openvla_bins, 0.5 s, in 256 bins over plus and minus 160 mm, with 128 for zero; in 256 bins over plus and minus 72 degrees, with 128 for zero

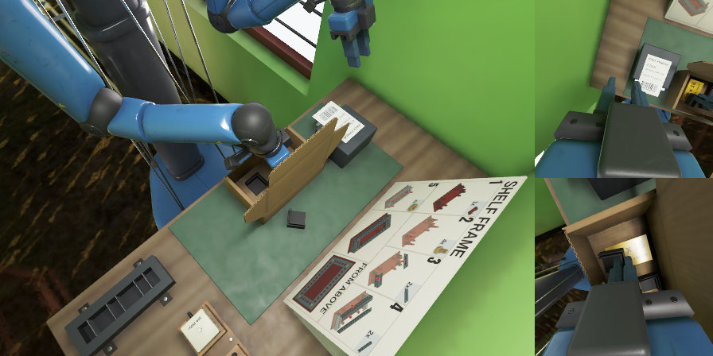R 36 -40 756, 28 26 93, 56 74 -37, 6. L 212 -283 706, 38 56 74, -62 75 -25, 30. Base. Camera 730, 1 -43 -90

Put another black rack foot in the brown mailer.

128 130 133 128 128 129 82 128 128 128 128 128 128 82 128 128 128
